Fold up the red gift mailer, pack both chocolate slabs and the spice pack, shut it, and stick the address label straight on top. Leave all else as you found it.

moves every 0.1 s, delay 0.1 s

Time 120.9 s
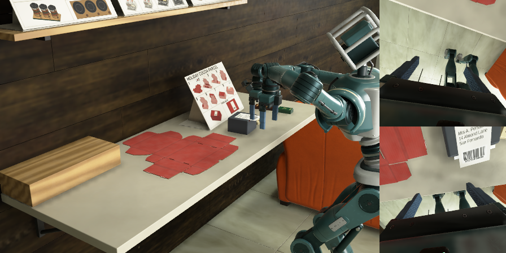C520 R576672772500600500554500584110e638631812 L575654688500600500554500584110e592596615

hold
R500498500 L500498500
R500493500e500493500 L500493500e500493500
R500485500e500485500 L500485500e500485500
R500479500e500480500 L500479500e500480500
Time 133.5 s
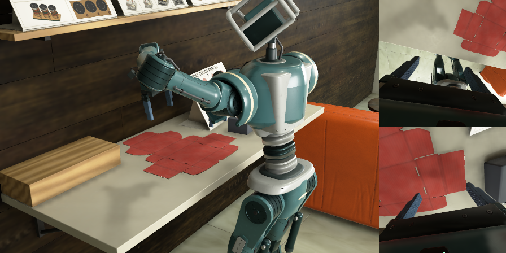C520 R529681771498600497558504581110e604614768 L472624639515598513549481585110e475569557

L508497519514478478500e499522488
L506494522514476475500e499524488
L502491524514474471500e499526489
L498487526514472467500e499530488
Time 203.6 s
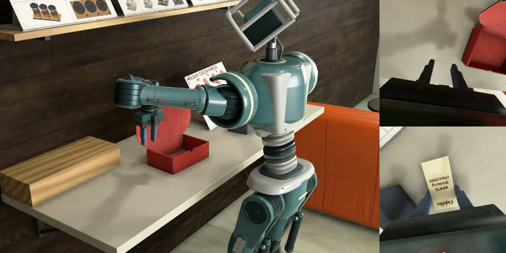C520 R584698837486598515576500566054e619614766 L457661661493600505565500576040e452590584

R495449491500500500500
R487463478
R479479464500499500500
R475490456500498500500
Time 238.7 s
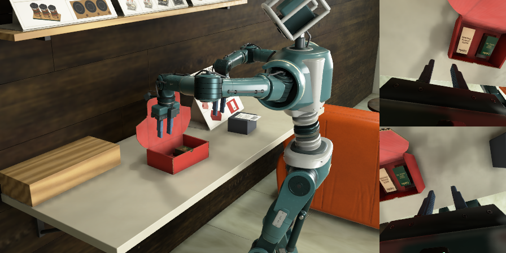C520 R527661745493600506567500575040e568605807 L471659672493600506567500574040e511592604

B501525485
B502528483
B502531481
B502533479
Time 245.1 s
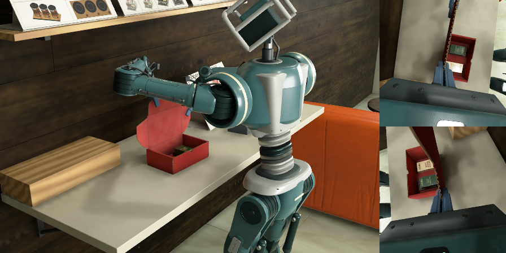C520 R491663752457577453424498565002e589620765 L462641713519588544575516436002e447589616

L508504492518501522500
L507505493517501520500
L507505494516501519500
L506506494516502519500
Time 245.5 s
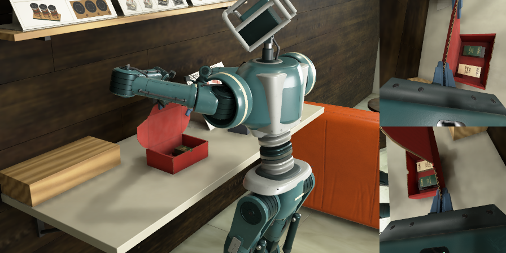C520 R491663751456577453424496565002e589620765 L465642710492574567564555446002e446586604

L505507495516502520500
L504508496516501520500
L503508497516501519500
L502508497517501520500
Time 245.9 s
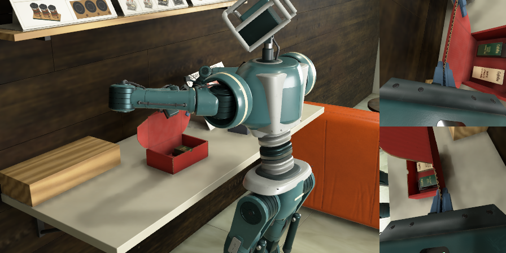C520 R491663751456577453424496565002e589620765 L468644708473549583542584464002e445598600

L502508498517501520500
L501508498516501520500e503533498
L501508499516501520500e505531501
L500508499517500520500e506531503
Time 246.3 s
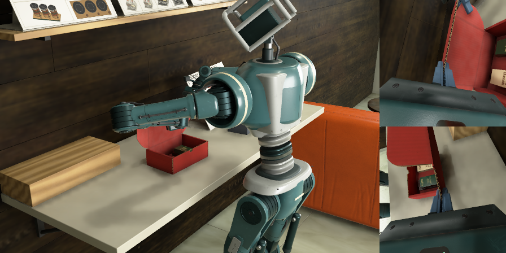C520 R491663751456577453424497565002e589619765 L468647707464516592514598488002e445615599

L499508499517500520500e507529505
L499508500517500521500e507526508
L498507500517500520500e508524511
L499505500512500514500
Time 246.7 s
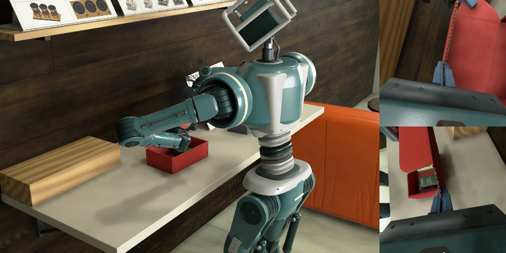C520 R491663751456577453424497565002e589619765 L469651708465480591484598515002e448627602

hold
L500500499
hold
hold
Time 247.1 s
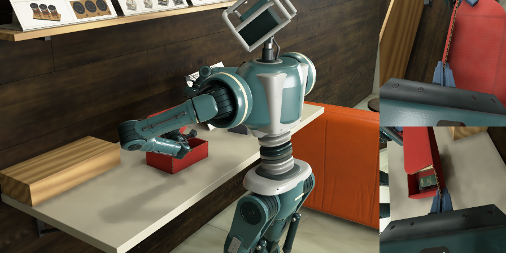C520 R491663751456577453424497565002e589620765 L469652708466472590476595521002e449631604

L496496496492500490512
L494492492482500479524e492472478
L492490488479500475500e491462474
L491490487479500476516
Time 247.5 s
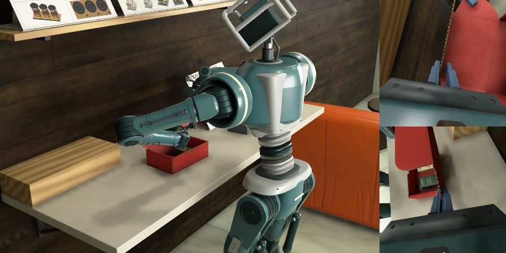C520 R491663751457577453424498565002e589620765 L467649705463495593496600504020e448625599

L488490484480500478500
L484489480481500479500
L482490480483501480503
L484494483485501481500
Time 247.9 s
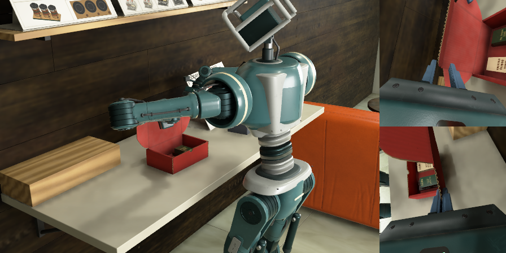C520 R491663751457577452425498566002e589620765 L461645698468534588528592474034e447608586

L485496485486501481500e508464482
L487499489487501482500e506465489
L488502494489501484500e504472497
L489505497491502484500e503477504
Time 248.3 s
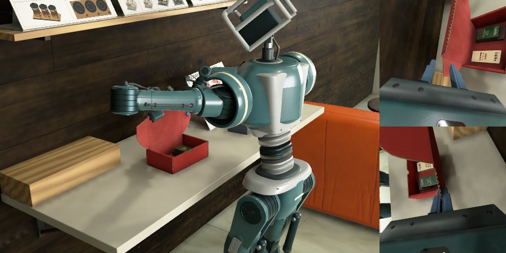C520 R491663751457577453425498566002e589619765 L455643692482558579550575457034e450593577

L488506497491502484500e502482505
L488506497491501485500e500491506
L489507497491501484500e497504506
L490506498492502483500e495513506
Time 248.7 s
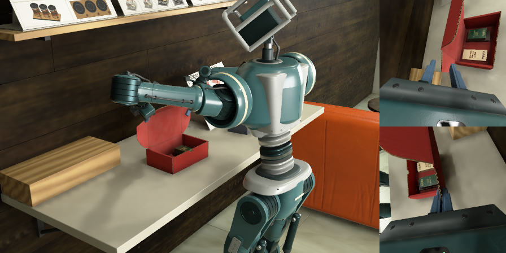C520 R491663751457577453425498566002e589620765 L449646691498570571565555447034e451585579

L488507497491503482500e494515509
L485509496487504477500
L485511497486504474500
L492514503490503479500
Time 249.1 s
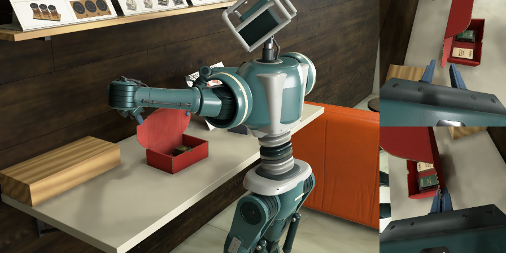C520 R491663751457577453425498566002e589619765 L443649689525578558574523437034e448591584

L500518508494502486497
L506520512497501493500
L510522514499500498495
L511522514e498505515
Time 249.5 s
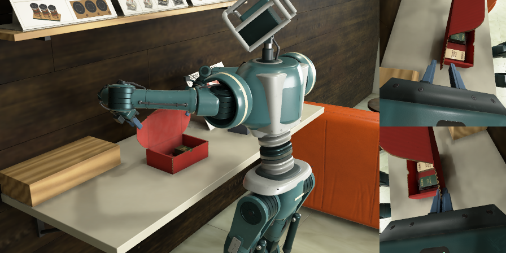C520 R491663751457577453425498566002e589619765 L444657693541576550575503434029e445597596

L510519512500500501470
L505511507
hold
hold
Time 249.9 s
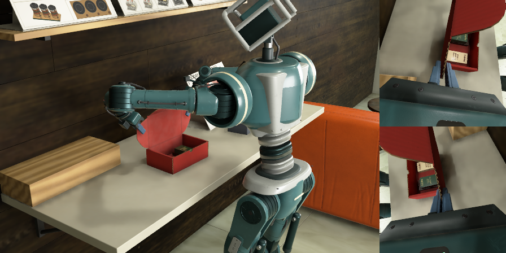C520 R491663751457577452425498566002e589619765 L447664698540576550575504434007e444599601

hold
L500499500
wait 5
L500499500
hold
hold
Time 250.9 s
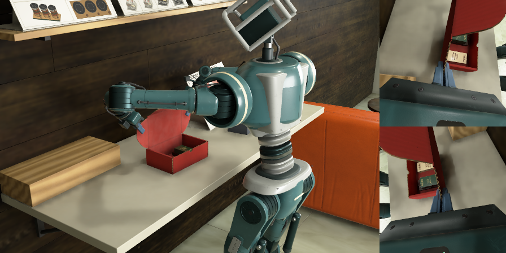C520 R491663751456576453425497566002e589619765 L447664697541577550575503434002e444599601

R503500497500512500500 L502499498501488500500
R506501494500524501500 L505500496501476500500
R508500491500527501500 L508499495501473500500e504482480
R506500492499526500500 L507499496501474499500e504480488
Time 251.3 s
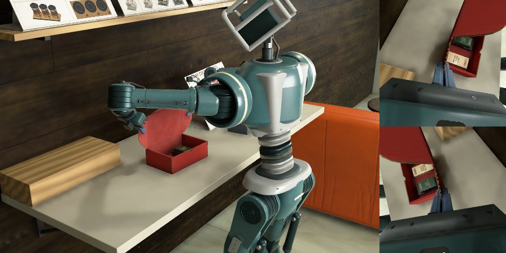C520 R492663750445576465442496581002e595619766 L449664696528576558588504453002e445596596

R503501494499521500500 L505500498501479499500e504479495
R502501496499515500500e506493501 L504500499501485500500e503481503
R502501497499511500500 L504500500501488500500e504478507
R501500497500511500500 L504500500501489500500e504477510
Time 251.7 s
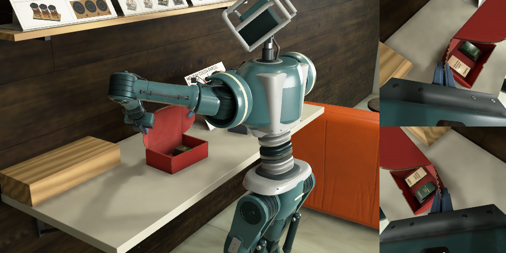C520 R494663748436575481467496594002e603616766 L451664695510575565598504480002e447588593

R502501496500511500500 L504500499500490500500e504482509
R502500496500511500500 L506500499500489499500e501496502
R501501495500514500500 L507502499501486499500e496521490
R500500494500517501500 L506501500502483500500e494535486
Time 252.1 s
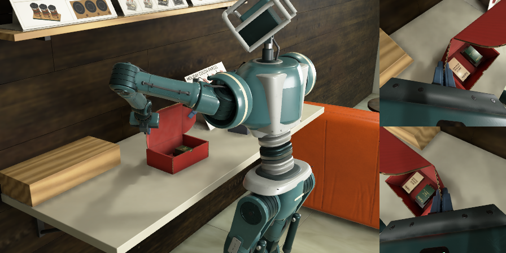C520 R494664746433574493484495599002e604616766 L453664695499574567600504497002e448581596

R500501492500518502500 L505501500502481500500
R500501491500521503500 L507502500503478500500
R500501489500526504500 L509503500504473501500
R499501489500528505500 L509503501505471501500
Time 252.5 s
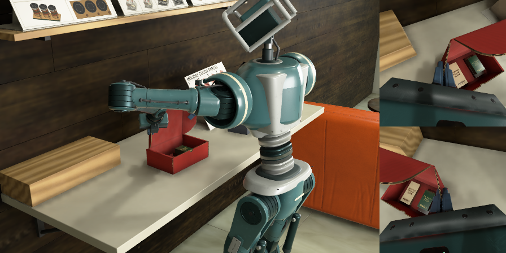C520 R495664743432571515516495599002e602620765 L456664695476571566596505529002e446595592

R499501490500527506500 L509503502506473501500e496520533
R499503490501525507500 L509504502507474502500
R499503489502524509500 L510505501508475503500
R500504489502521511500e474523486 L510506500510479503500
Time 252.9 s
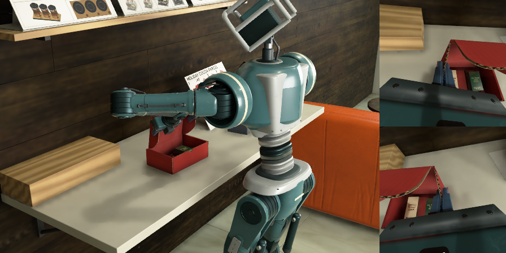C520 R495665739437564544555497584002e590631762 L460665695448564557575503566002e444605606

R501505490503516511500 L510507499511484504500
R503506491505510512500 L509509497511489507500e507523524
R505508492508506513500 L509511496511494509500
R506509492509503513500 L508512494511497511500
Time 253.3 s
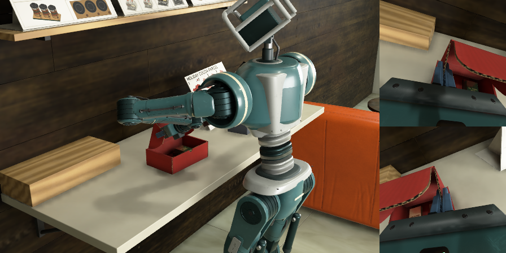C520 R496668735438548562572503569002e582640756 L464667695430548553559497581002e447615620

R505510492510500513500 L508513493511499512500
R505511493511498512500 L507513493510501513500
R505511494511498511500e505510494 L506514494510502513500e510529500
R505511495511498511500e502509493 L505514495510501512500e511533495
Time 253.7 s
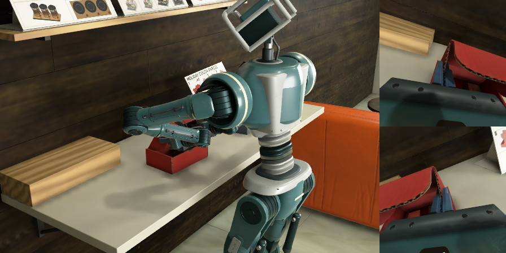C520 R499672732432524569572505569002e584648752 L467672692423524559560494580002e450626624

R503511495509499511500e501510492 L505513495509500511500e512531496
R502508496506499507500 L504510496505500507500e509520497
hold
L501503499500500500500
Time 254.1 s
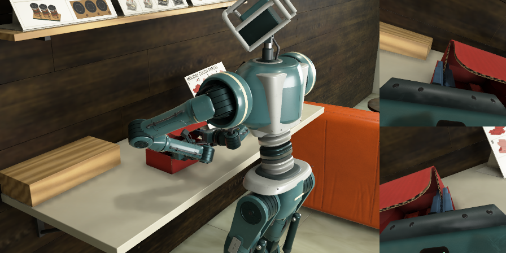C520 R501676731429506570570506571002e585651749 L468676691421506561561493579002e455637623

hold
hold
L501503499499501500516
L503502496498502500522e500505491
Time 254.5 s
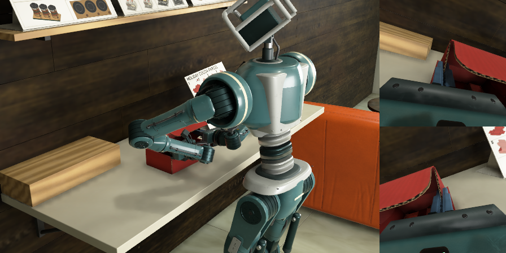C520 R501676731429506570570506571002e585652749 L468676691421506561561493579002e455637623

L517500485497502500500e504517481
L526497472496502500515e508524471
L509494467493505500500e498507451
L484492467488509501504e488482432
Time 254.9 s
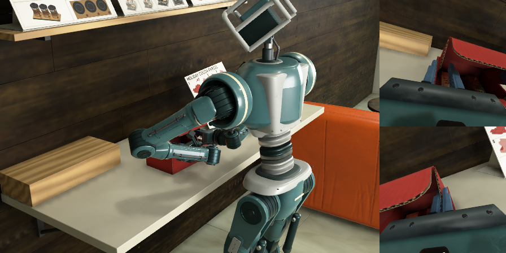C520 R500676731428507569570506571002e585651749 L476675683424510564564497577028e456643615

L470491472484512501500
L469490479481512501509
L476487490476510500500
L483485501471509499509
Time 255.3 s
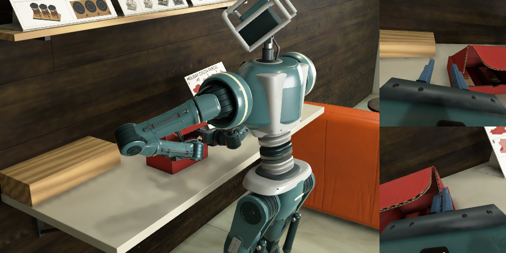C520 R500676731428507569570506571002e585651749 L464671672435527571576516563041e450628588

L488484507469509498500e492456497
L490484507470508498508
L493484507470510497500
L497486508470512496507
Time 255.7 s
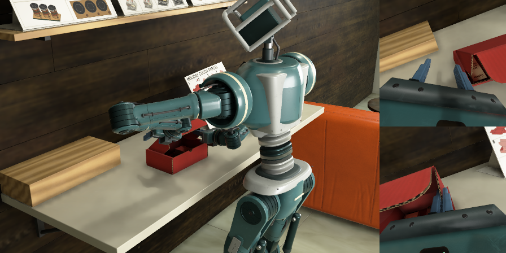C520 R500676731428507569570506571002e585651749 L459663675445559560584538539057e447609584

L502488510472514494500
L506491512474517491505
L511494512476519488500
L515495513478520487504
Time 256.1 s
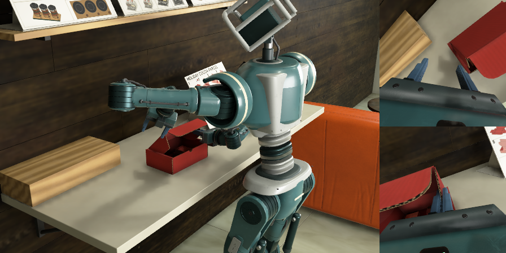C520 R500676731428507569570506571002e585651749 L460658680465584541593538502069e446594591

L517496513480521486500
L518496513480521485505
L518495513480521485500
L519495514480521485505
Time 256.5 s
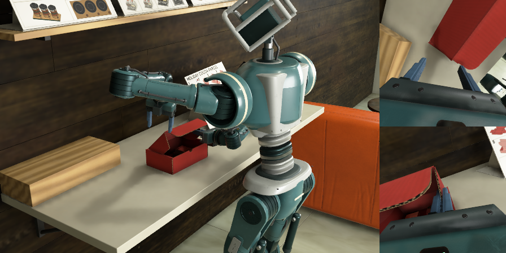C520 R500676731428507569570506571002e585651749 L467656685494598518593512464078e446587604

L523496517481521485500e507499551
L527497522482520486500
L531500528487515490500
L533506531492509494500
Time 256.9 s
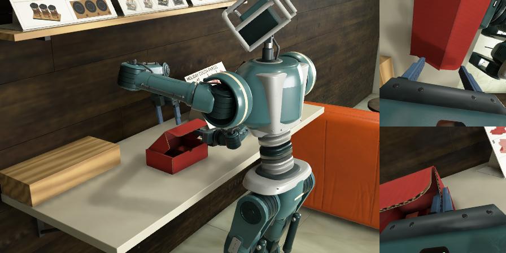C520 R500676731428507569570506571002e585651749 L478654694517598489577480439083e449587626

L529512527e516507537
R500501500500500500516 L523517520501501501500
L514520508
R503499498500499499516 L507520500502499502500
